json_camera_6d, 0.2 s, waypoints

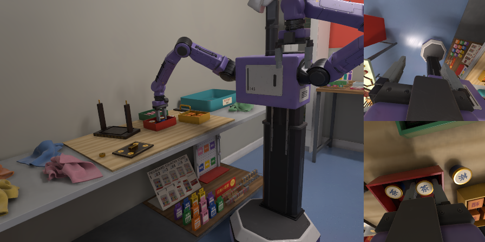R -134 -19 1729, 8 96 28, 71 -25 66, 42. L 402 -204 950, 8 96 28, -69 -15 70, 94. Base. Camera 510, -8 -96 -28
{"right": {"position": [-0.134, -0.019, 1.729], "rotation": [-0.697, -0.146, 0.702, 0.712, -0.252, 0.655], "gripper": 0.042}, "left": {"position": [0.402, -0.204, 0.950], "rotation": [-0.716, 0.247, -0.653, -0.694, -0.150, 0.704], "gripper": 0.094}, "base": [0.000, 0.000, 0.000]}

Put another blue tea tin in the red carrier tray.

{"right": {"position": [-0.134, -0.013, 1.730], "rotation": [-0.697, -0.147, 0.702, 0.713, -0.250, 0.655], "gripper": 0.032}, "left": {"position": [0.402, -0.204, 0.950], "rotation": [-0.716, 0.247, -0.653, -0.694, -0.150, 0.704], "gripper": 0.094}, "base": [0.000, 0.000, 0.000]}
